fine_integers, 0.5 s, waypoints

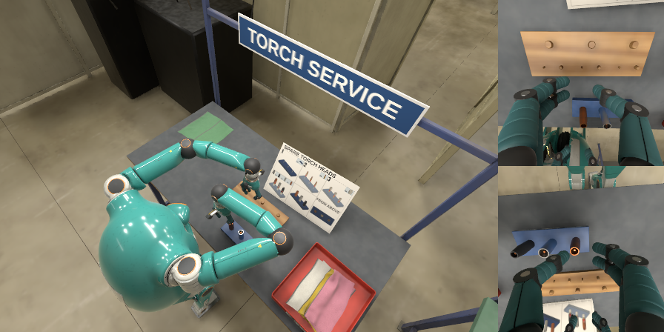R 297 -88 1002, 0 1 -100, 1 100 1, 34, tips 0 -26 146, 12 25 147, -12 25 146. L 475 -90 1002, -1 -1 -100, -1 -100 1, 34, tips 0 26 146, 12 -25 147, -12 -25 146. Base. Camera 0 -545 2166, 41 41 -82, 70 -71 0
29719,-8793,100220,166,31372,84,3383,0,-2605,14556,1152,2476,14650,-1151,2501,14640,47492,-8955,100188,31358,-190,-192,3399,0,2633,14563,1152,-2477,14679,-1152,-2475,14646,0,0,0

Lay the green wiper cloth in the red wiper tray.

29666,-8768,100250,165,31366,79,3389,0,-2616,14553,1152,2487,14644,-1152,2512,14634,47450,-8922,100224,31354,-191,-182,3402,0,2642,14560,1151,-2487,14674,-1151,-2485,14640,9,8700,2
